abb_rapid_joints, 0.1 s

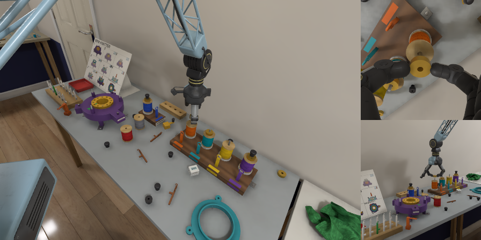R joints 50 46 -2 97 -2 35 -34, 501 -561 139, 0 -6 -100, 97 -25 1, 29, tips 0 -28 158, 30 108 170, 0 24 160, -30 95 176. Torso joints 578. Base. Camera -113 -321 645, 75 -22 -63, -22 -97 8
MoveAbsJ [49.6,45.6,-1.7,97.2,-2.3,34.5,-34.4], vmax, fine, tool0;
g_MoveTo 29.3;
Set_thumb [0.0,-28.3,157.8];
Set_index [30.3,108.3,170.1];
Set_middle [0.0,24.3,159.9];
Set_ring [-30.3,94.7,176.1];
Set_torso [578.1];
Set_base [0.0,0.0,0.0];

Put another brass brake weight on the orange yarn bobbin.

MoveAbsJ [49.3,45.8,-1.9,97.2,-2.5,34.3,-34.3], vmax, fine, tool0;
g_MoveTo 14.9;
Set_thumb [0.0,-23.8,156.0];
Set_index [30.3,107.9,170.4];
Set_middle [0.0,18.8,158.0];
Set_base [-0.1,0.0,0.0];
